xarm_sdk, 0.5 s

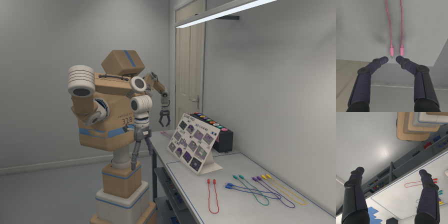R 338 -319 270, 0 0 -100, 0 100 0, 126, tips 0 -74 146, 0 74 147. L -11 699 69, -1 1 -100, -68 -73 0, 17, tips 0 17 146, 0 -16 146. Base. Camera 777 -1081 699, -38 89 -25, 92 39 0
right.set_servo_cartesian([337.8, -318.6, 270.1, -180.0, -0.1, 180.0])
right.set_gripper_position(850)
right.move_thumb(0.0, -74.4, 146.1)
right.move_index(0.0, 73.7, 146.7)
left.set_servo_cartesian([-11.1, 699.5, 69.4, -179.8, 1.0, -42.8])
left.set_gripper_position(113)
left.move_thumb(0.0, 17.1, 145.6)
left.move_index(0.0, -16.3, 146.3)
base.move(0.0, 0.0, 0.0)

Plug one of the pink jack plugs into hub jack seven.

right.set_servo_cartesian([337.9, -318.2, 270.1, -180.0, -0.1, 180.0])
left.set_servo_cartesian([-11.2, 700.2, 23.2, -180.0, 0.3, -42.3])
left.set_gripper_position(116)
left.move_thumb(0.0, 17.2, 145.5)
left.move_index(0.0, -15.9, 146.2)
base.move(0.1, 0.1, 0.0)
